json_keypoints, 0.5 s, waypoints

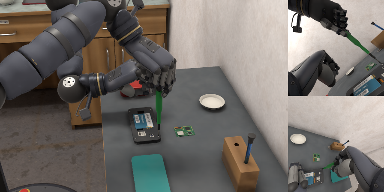R 491 -151 1023, 3 -4 -100, 93 -36 4, 2, tips 17 35 124, 17 59 125, 6 45 63, -10 43 56, -22 42 50. L 485 -37 959, 84 25 -49, -51 3 -86, 0, tips 21 -44 80, 18 -48 125, 6 -43 74, -10 -40 67, -22 -39 60. Base. Camera 509 -868 1489, -6 83 -56, 100 7 -1
{"right": {"points": [487.2, -146.2, 1142.4, 480.3, -147.0, 1022.1, 500.8, -155.0, 1023.0], "thumb": [16.6, 34.8, 123.9], "index": [16.7, 58.7, 124.9], "middle": [6.4, 45.1, 63.0], "ring": [-10.3, 43.0, 55.9], "little": [-22.1, 42.1, 50.4]}, "left": {"points": [384.2, -66.3, 1017.5, 479.5, -36.5, 950.2, 489.7, -37.1, 967.4], "thumb": [20.9, -44.3, 80.4], "index": [17.6, -47.9, 124.6], "middle": [6.0, -43.4, 74.3], "ring": [-10.1, -39.8, 66.6], "little": [-22.3, -38.7, 59.9]}, "base": [0.0, 0.0, 0.000]}

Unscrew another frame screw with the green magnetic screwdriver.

{"right": {"points": [486.5, -150.8, 1139.3, 481.9, -155.4, 1019.0, 501.4, -151.2, 1019.8], "thumb": [19.6, 61.0, 112.8], "index": [20.5, 33.2, 112.8], "middle": [6.3, 45.1, 63.0], "ring": [-10.6, 42.4, 55.6], "little": [-21.7, 42.2, 50.4]}, "left": {"points": [384.8, -66.8, 1017.3, 480.1, -37.0, 949.9, 490.3, -37.6, 967.1], "thumb": [21.0, -44.0, 79.8], "index": [17.2, -47.6, 124.3], "middle": [6.0, -43.2, 74.8], "ring": [-10.1, -39.9, 66.5], "little": [-22.1, -38.9, 60.0]}, "base": [0.2, 0.0, 0.000]}
